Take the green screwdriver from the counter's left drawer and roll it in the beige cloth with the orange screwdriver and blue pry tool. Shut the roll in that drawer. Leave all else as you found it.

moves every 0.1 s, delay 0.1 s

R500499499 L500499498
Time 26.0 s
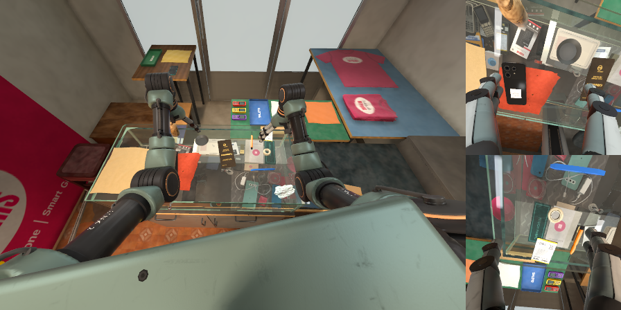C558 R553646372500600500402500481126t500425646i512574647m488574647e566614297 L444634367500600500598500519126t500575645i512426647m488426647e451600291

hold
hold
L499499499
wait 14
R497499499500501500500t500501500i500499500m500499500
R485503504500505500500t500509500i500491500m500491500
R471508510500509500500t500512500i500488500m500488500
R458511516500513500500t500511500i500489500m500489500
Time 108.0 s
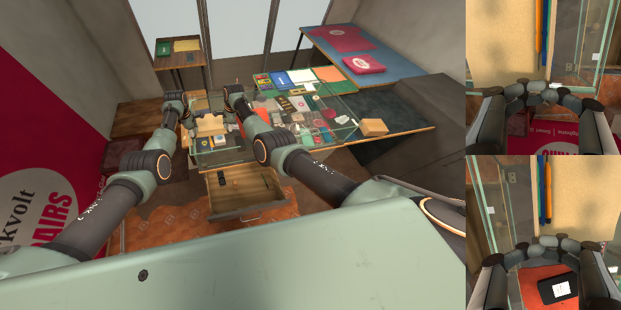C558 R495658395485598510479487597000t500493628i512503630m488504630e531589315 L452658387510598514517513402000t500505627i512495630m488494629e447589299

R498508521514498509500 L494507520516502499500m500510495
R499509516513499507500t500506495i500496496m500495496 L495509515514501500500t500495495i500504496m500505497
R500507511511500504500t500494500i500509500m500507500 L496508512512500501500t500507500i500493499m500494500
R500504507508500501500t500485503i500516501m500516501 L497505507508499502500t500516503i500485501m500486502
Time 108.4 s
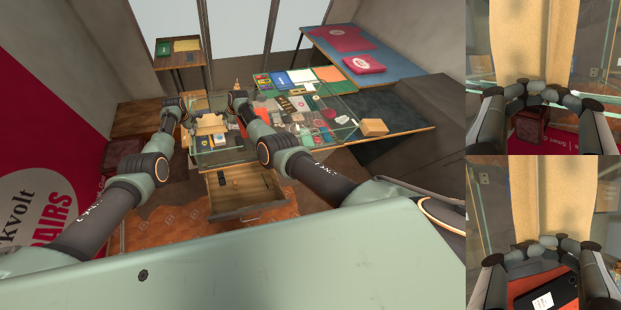C558 R493661405474593527481467593000t500493628i512503629m488505630e534592314 L450661396512593534516532407000t500506628i512495630m488494629e445591297

R500502504506501498500t500483503i500518501m500517500 L499502503505499503500t500517504i500484502m500484502
R498500501505501497500t500488502m500512500 L501500501504499503500t500513503m500489502
R499499500504502497500t500495500i500506500m500505500 L501499501503499503500t500505500
R499497502504502497500t500499500 L499497502503499504500i500499500m500499500
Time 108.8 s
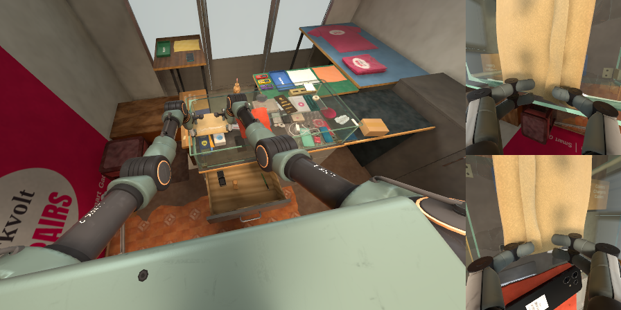C558 R493662407477591535481461590026t500478630i512520630m488521630e533593313 L450662399508591541516539409026t500522631i512480631m488479631e446593296

R499494503505502496500 L499493503503499503500
R502487503t500501500 L496487501502500499500
R506481499500501497500t500502499 L494481498499502495500t500498500
R511480487495501496500t500504499i500499500m500499500 L493481484494502494500t500496499i500502499m500502499
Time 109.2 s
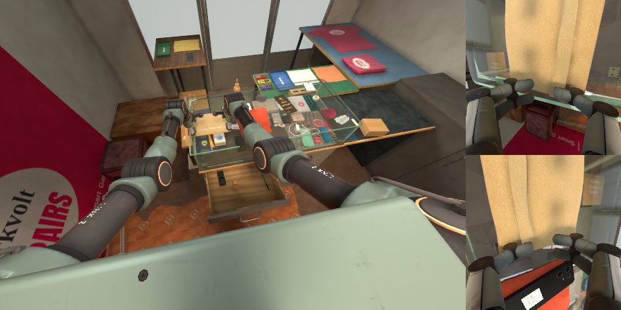C558 R493659409482590540481457588026t500478630i512521630m488521630e532594312 L448659400507590543516542411027t500523630i512479631m488479631e447594296

R513483473489501496500t500502500i500498500m500498500 L495483470489501495500t500499500i500501500m500501500
R516490459482501496500t500503498i500498499m500498499 L499490455481500498500t500497499i500502499m500502499
R517495451476501496500t500506497i500495498m500495498 L502495449476499501500t500496498i500504499m500504499
R515500454476502496500t500501500i500499500m500499500 L503499452476498503500t500494497i500505498m500505498
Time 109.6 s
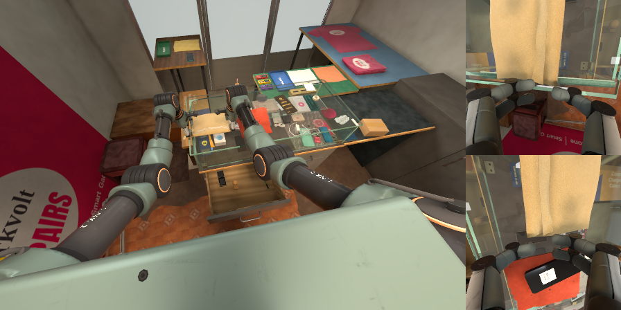C558 R499653397488597522480476595021t500481629i512519630m488519630e532598308 L447653387512596525517523404022t500520629i512481630m488480630e446598293

R512500463479502496500t500502500i500497500m500497500 L503501461479498504500t500501501i500500501m500500501
R507500478486501498500t500496502i500502501m500502501 L502500477487499503500i500498501m500498501
R503499492m500501501 L500499491494499501500t500504502
Ri500502501
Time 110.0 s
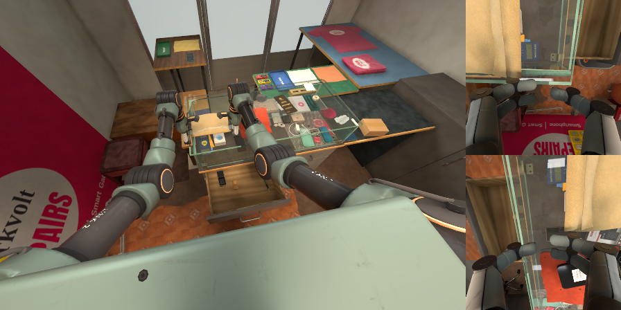C558 R503654384492600498482500598019t500482629i512518630m488518630e533598309 L448654373508600502518500402020t500519629i512482630m488482630e447598292

L500499498500500500500
hold
hold
hold
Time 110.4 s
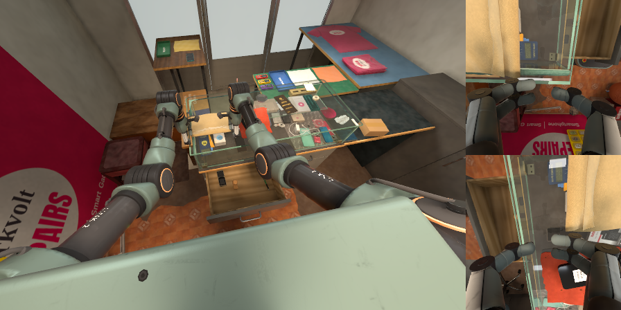C558 R503654384492600498482501598022t500480629i512519630m488519630e533598309 L448654373508600501519499402022t500520629i512481631m488481630e447598293

hold
L501499499
R501499499 L501499499
hold
hold
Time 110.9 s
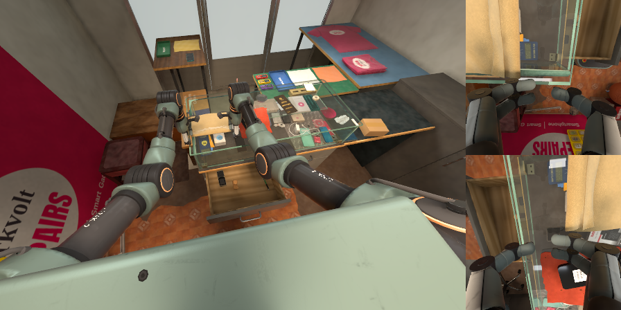C558 R503654384492600498482501598022t500480629i512519630m488519630e533598309 L448654373508600501519499402022t500520629i512481631m488481630e447597293

R500499498
hold
B503500500
B511500499
B522501499
B533502498
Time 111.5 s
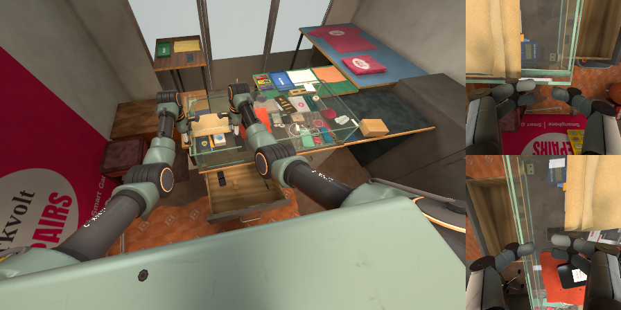C558 R503654385492600498482501598022t500480629i512519630m488519630e533598311 L448654374508600501519500402022t500520629i512481631m488481630e447597294

B543503498
B548503498
B553504497
B552504497
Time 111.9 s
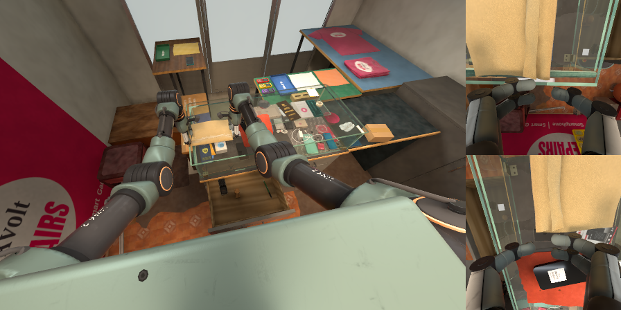C558 R503654385492600498482501598022t500480629i512519630m488519630e533597311 L448654374508600501519499402022t500520629i512481631m488481630e447597294

B549503497
B543502498
B536502498
L502498496 B526502499
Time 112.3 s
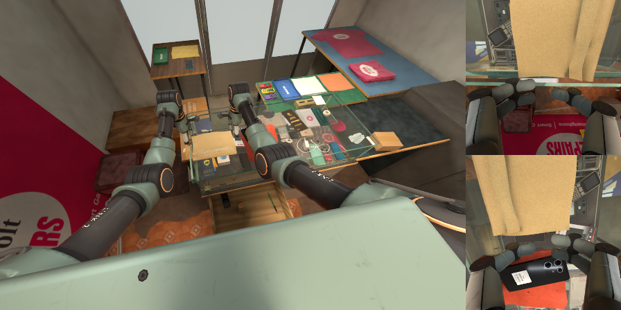C558 R503654383492600497482501598022t500480629i512519630m488519630e534598308 L448654373508600501519499402022t500520629i512481631m488481630e448598291

B514501499
hold
hold
hold
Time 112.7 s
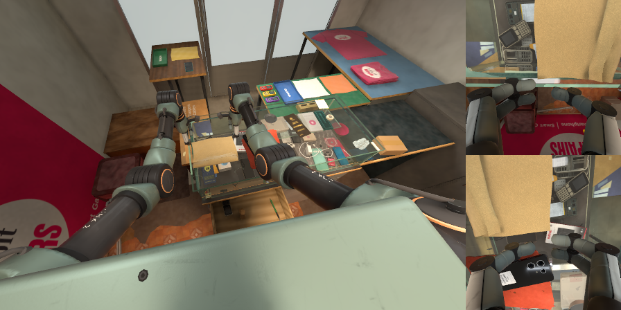C558 R503654383492600497482501598022t500480629i512519630m488519630e534598307 L448654372508600500519499402022t500520629i512481631m488481630e448598290

hold
hold
hold
hold
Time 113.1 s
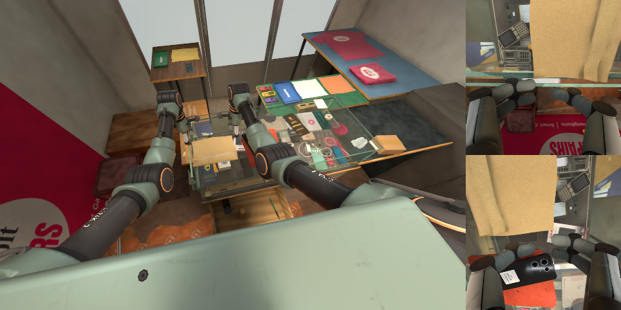C558 R503654385492600498482501598022t500480629i512519630m488519630e533598310 L448654374508600501519499402022t500520629i512481631m488481630e447597294

hold
hold
hold
R496505495501500500500 L505505497501500500500
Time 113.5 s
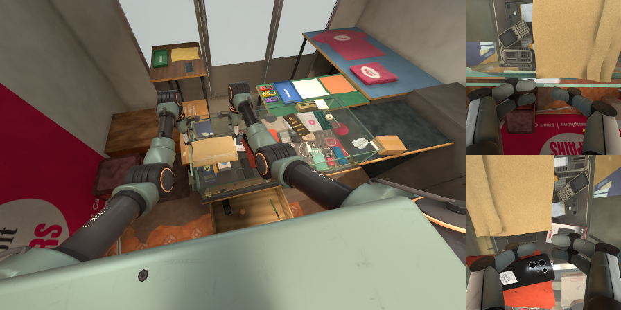C558 R503654384492600498482501598022t500480629i512519630m488519630e533598309 L448654373508600501519499402022t500520629i512481631m488481630e448598293

R491512494502500500500 L510512498503500500500
R488518493503500500500 L514517498504500499500
R488518493503500501500 L514518498504500499500
R491518493503499501500 L511518497
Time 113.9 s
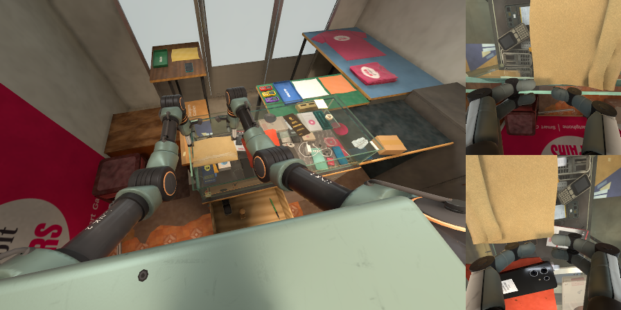C558 R500658383492600500482498598022t500480629i512519630m488519630e532599307 L451658373508600504519502402022t500520629i512481631m488481630e450600291

R495515495 L506515497502500500500
R498511497501500500500 L503511498
R500508498 L501508498
L500503499
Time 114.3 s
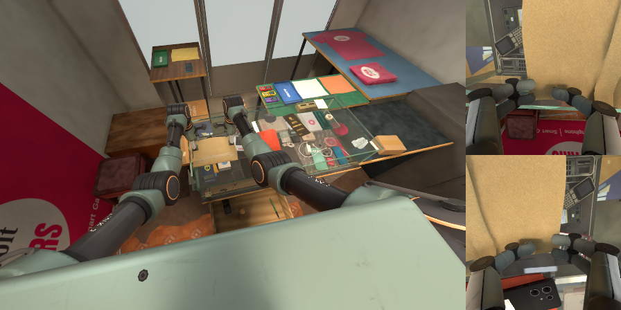C558 R497665381491600503481496598022t500480629i512519630m488519630e530601305 L455666373509599507519505402022t500520629i512481631m488481630e451602289

R501500499
hold
hold
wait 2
R500499498
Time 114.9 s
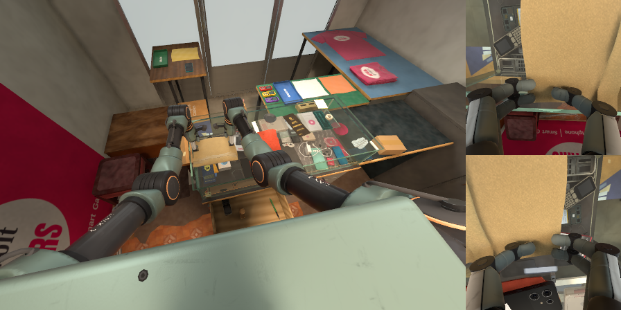C558 R497667381491600503481496598022t500480629i512519630m488519630e531601305 L455667373509599507519505402022t500520629i512481631m488481630e451602289

L499498499
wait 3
L500499498
R500500498 L501501498
R500502498 L501502498
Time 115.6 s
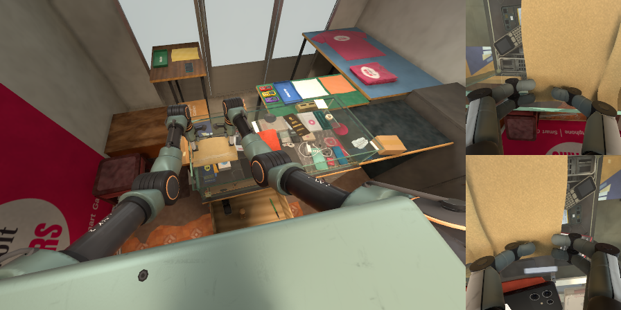C558 R497667381491600503481496598022t500480629i512519630m488519630e530601305 L454667373509599507519505402022t500520629i512481631m488481630e451602289

R500503499 L501502499
R500503499t500505500i500495500m500495500 L500503499t500495500i500505500m500505500
Rt500505501 L500503499
Ri500495500 Li500505500
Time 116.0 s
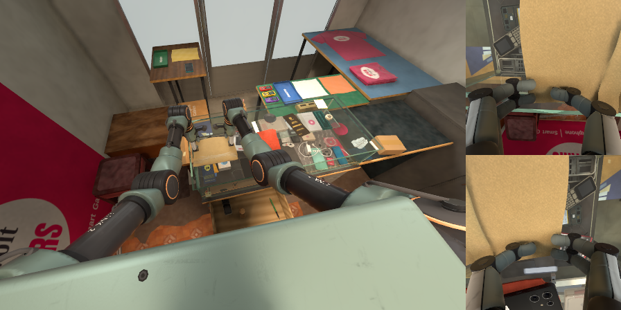C558 R497667382491600503481495598020t500481629i512518631m488518630e530601306 L454667374509599507519505402020t500519629i512482631m488482630e451601290

R501502499t500504498i500497498m500498499 L500503499t500498500i500502499m500501500
Rt500508495i500493496m500494497 Lt500493497i500506497m500505498
Rt500511494i500490495m500491496 Lt500489494i500509495m500508496
R501502499t500510495i500491496m500491497 Lt500488494i500510495m500509496
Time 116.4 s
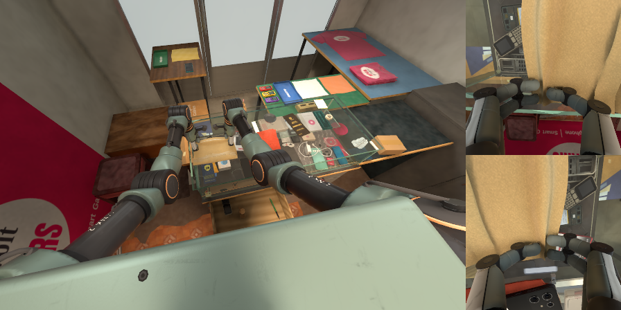C558 R497668382491600503481496598004t500490626i512511628m488511627e530601306 L454668374509599507519505402006t500511627i512488629m488488628e451601290

Rt500508497i500492497m500493498 L500501497t500491495i500509496m500508497
Rt500507498i500493498m500494499 L500501497t500493498i500507498m500507499
R501501497m500494499 L500502498i500507498
R501502498t500508497i500492497m500493499 Lt500492497i500508497m500507499
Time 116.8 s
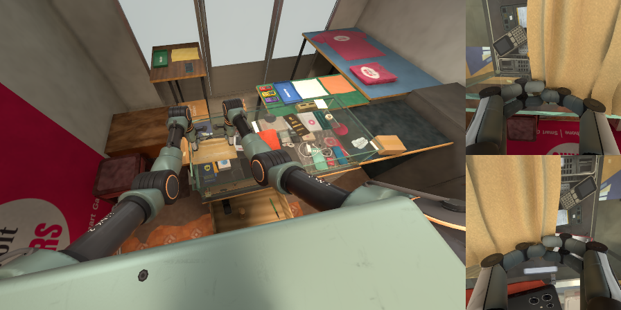C558 R497668382491600503481495598000t500495625i512507628m488506626e530601306 L455668374509599507519505402000t500505625i512493628m488493626e451601290

Rt500509496i500491496m500492498 Lt500491496i500509496m500508498
R501503499 Lt500491495
Ri500490495m500492497 Li500510495m500508497
Rt500510495m500491497 Lt500490494m500509497
hold
Rt500510494
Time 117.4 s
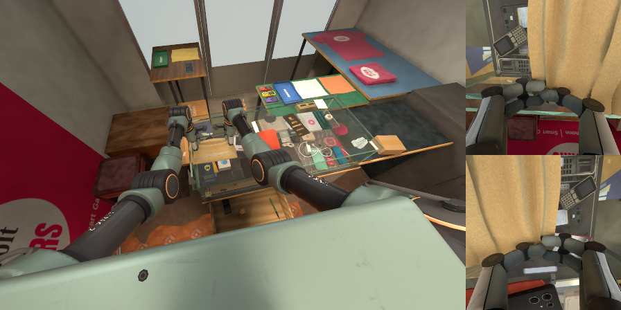C558 R496668382491600503481495598000t500495626i512506629m488505628e530600306 L454668374509599507519506402000t500505626i512494629m488495627e450601291

L500504498
Rm500491496
R501501498499500500500 L499501497499500500500
R502495497498500500500 L499495496497500500500
R503486495496500500500i500490494 L500487494496500499500i500510494
R504476492495500501500t500511493 L500476491495500498500t500489493m500509496
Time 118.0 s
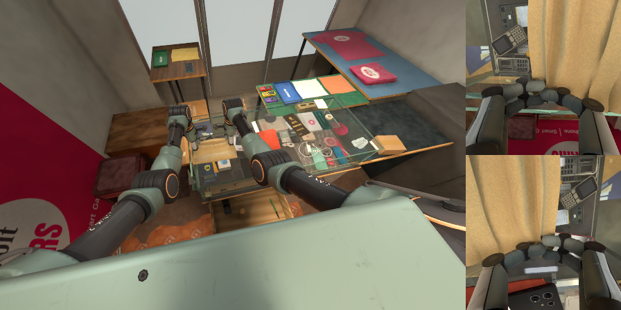C558 R497667381491600501481497598000t500495627i512506629m488505628e530600305 L454667373508600505519503402000t500505627i512494629m488495628e451601290

R505472487494500503500 L501471485495500495500
R506472480494501506500i500489494 L502471480497499491500i500511494
R507475476495501510500m500490495 L502475475500499488500
R508479473497501513500 L502479472503498486500m500510495
